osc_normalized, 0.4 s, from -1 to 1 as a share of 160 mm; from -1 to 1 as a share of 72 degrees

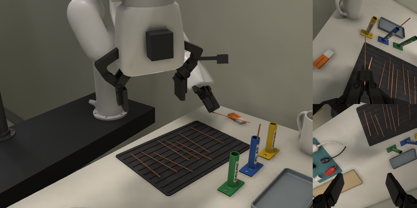R 530 -25 244, -1 7 -100, 56 83 5, 89. L 460 326 89, 69 -13 -71, 11 -95 28, 1. Camera 825 -405 445, -55 73 -41, 80 60 0

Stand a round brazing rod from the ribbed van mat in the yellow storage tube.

[0.000, 0.000, 0.000, 0.000, 0.000, 0.000, -1.00, 0.155, 0.060, 0.274, -0.355, 0.087, 0.321, 1.00]
